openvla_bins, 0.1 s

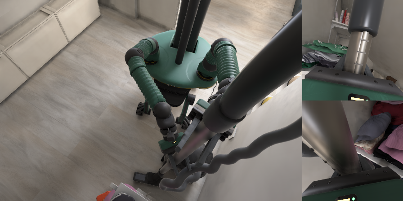R 130 286 744, 33 94 9, -93 34 -17, 44. L 89 120 407, -59 59 -55, -79 -56 25, 43. Base. Camera 1514, 4 -46 -88

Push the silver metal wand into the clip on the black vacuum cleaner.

128 128 128 128 128 128 82 128 128 128 128 128 128 76 128 128 128
